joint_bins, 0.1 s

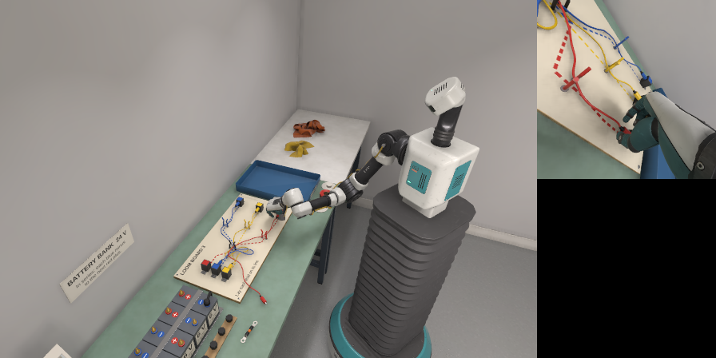R joints 7 23 92 -17 -90 49, 394 -480 53, -26 -16 -95, 54 -84 0, 10, tips 15 29 125, 15 65 125, 7 43 73, -10 40 66, -22 39 60. Torso joints 446. Base. Camera 1113 568 1200, -44 -68 -58, -84 55 -1

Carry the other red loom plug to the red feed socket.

129 132 136 136 124 126 25 128 128 128 128 128 128 128 128 128 128 128 128 128 128 128 128 128 128 128
